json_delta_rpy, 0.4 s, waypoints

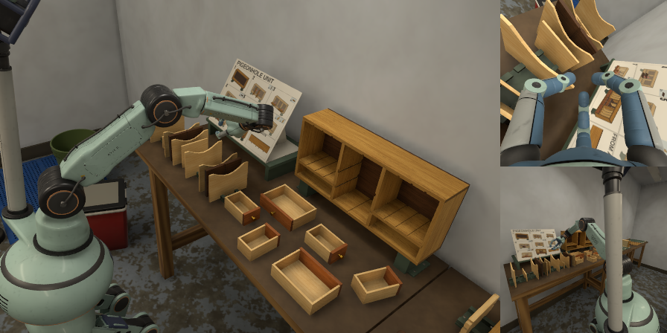R 585 -18 191, 6 82 -56, 97 9 24, 28, tips 0 -22 147, 19 11 146, -19 11 147. Base. Camera -344 -969 943, 62 54 -57, 68 -73 6

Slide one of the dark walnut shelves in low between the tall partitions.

{"arm": {"position": {"x": -10.5, "y": 62.4, "z": -4.4}, "rotation": {"roll": -20.0, "pitch": -6.1, "yaw": 21.2}, "index": {"index_x": 0.0, "index_y": -0.1, "index_z": 0.0}, "middle": {"middle_x": 0.1, "middle_y": -0.1, "middle_z": 0.0}}}
